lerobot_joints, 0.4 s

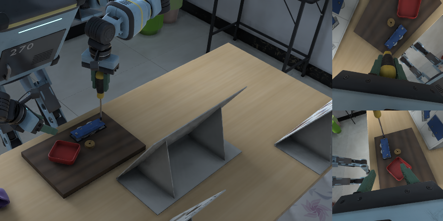R joints 129 65 -106 116 125 -50 -55, 453 -179 925, 0 70 -71, 100 0 0, 70. L joints 134 20 -92 103 -77 89 19, 453 36 979, 1 -1 -100, -90 -45 0, 29. Torso joints 371. Base. Camera 1439 -730 1895, -52 58 -63, 70 71 8
{"right_j1.pos": 128.9, "right_j2.pos": 64.9, "right_j3.pos": -106.2, "right_j4.pos": 116.3, "right_j5.pos": 125.2, "right_j6.pos": -49.8, "right_j7.pos": -54.7, "right_grip.pos": 63, "left_j1.pos": 133.8, "left_j2.pos": 20.3, "left_j3.pos": -91.8, "left_j4.pos": 103.1, "left_j5.pos": -76.6, "left_j6.pos": 89.5, "left_j7.pos": 19.1, "left_grip.pos": 26, "t1.pos": 371.1, "forward.pos": 0.0, "left.pos": 0.0, "turn_left.pos": 0.0}

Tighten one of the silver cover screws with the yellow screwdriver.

{"right_j1.pos": 129.1, "right_j2.pos": 65.0, "right_j3.pos": -106.1, "right_j4.pos": 116.4, "right_j5.pos": 125.3, "right_j6.pos": -49.9, "right_j7.pos": -54.5, "right_grip.pos": 63, "left_j1.pos": 138.1, "left_j2.pos": 19.7, "left_j3.pos": -96.4, "left_j4.pos": 102.7, "left_j5.pos": -73.3, "left_j6.pos": 86.0, "left_j7.pos": 70.6, "left_grip.pos": 0, "t1.pos": 370.0, "forward.pos": 0.0, "left.pos": -0.1, "turn_left.pos": 0.0}
